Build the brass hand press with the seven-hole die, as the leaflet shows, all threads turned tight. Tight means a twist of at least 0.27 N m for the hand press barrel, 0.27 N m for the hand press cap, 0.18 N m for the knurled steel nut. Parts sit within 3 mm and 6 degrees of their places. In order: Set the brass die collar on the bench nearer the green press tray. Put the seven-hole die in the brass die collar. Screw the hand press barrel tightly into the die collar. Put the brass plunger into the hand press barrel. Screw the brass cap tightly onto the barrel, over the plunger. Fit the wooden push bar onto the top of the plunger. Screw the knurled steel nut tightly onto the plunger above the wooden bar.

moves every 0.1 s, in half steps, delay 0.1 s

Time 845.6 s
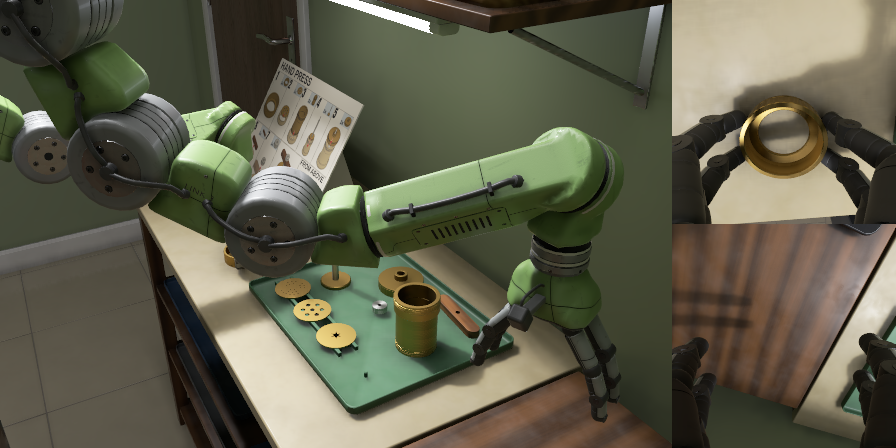C529 R558635400500600500424500565126t518426647i518574647m482574647r482426647e483588411 L453668535500600500532500405067t519541646i518458647m482458647r482542647e385597499

Lt499507500i500493500m500493500r500507500
Li500495500m500496500r500505500
Lr500501500
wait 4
L497490500
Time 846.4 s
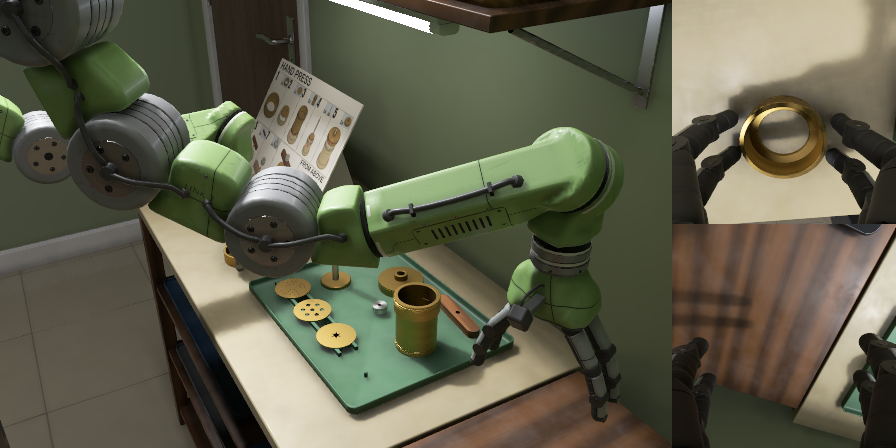C529 R558635400500600500424500565126t518426647i518574647m482574647r482426647e483588411 L453668535500600500532500405080t518548646i518452647m482452647r482548647e385597499

L497474500
L498456499
L500440500
L498440499
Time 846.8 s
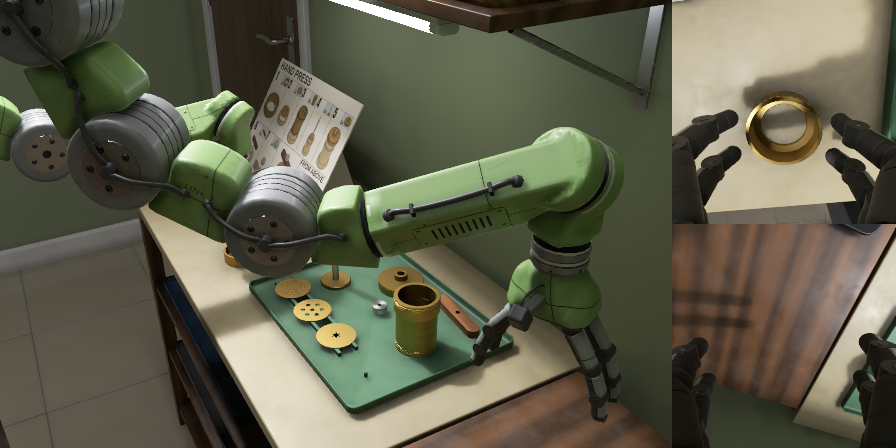C529 R558635400500600500424500565126t518426647i518574647m482574647r482426647e483588411 L453662535500600500532500405080t518548646i518452647m482452647r482548647e385597498

L497450500
L497470500
hold
hold
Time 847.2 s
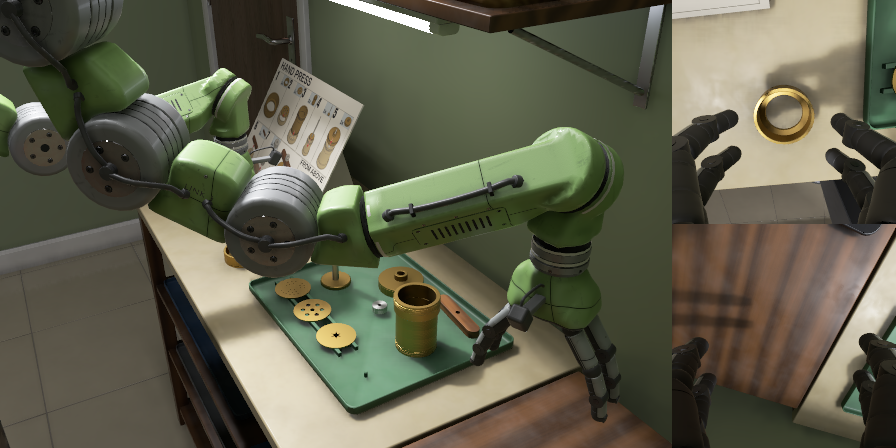C529 R558635400500600500424500565126t518426647i518574647m482574647r482426647e483588411 L453653535500600500532500405080t518548646i518452647m482452647r482548647e385594498

L497498500
hold
hold
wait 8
R484498516500494500500t500505500i500495500m500495500r500505500 L492500494508498489500t500506500i500494500m500494500r500506500
